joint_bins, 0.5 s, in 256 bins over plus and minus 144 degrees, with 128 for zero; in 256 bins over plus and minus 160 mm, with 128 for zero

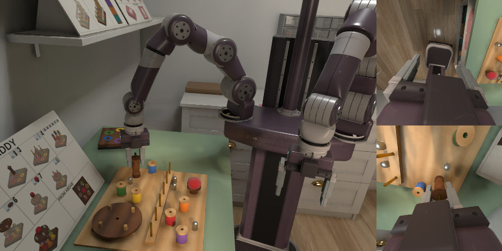R joints 51 33 21 102 0 25 -90, 301 -484 849, 0 0 -100, 63 -78 0, 35. L joints -21 19 17 104 0 41 21, 411 55 955, 0 0 -100, 0 -100 0, 94. Torso joints 680. Base. Camera 1037 -24 1377, -86 -31 -41, -36 93 4

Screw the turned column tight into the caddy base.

135 127 127 127 128 131 117 0 128 128 128 128 128 128 128 255 128 128 128 128
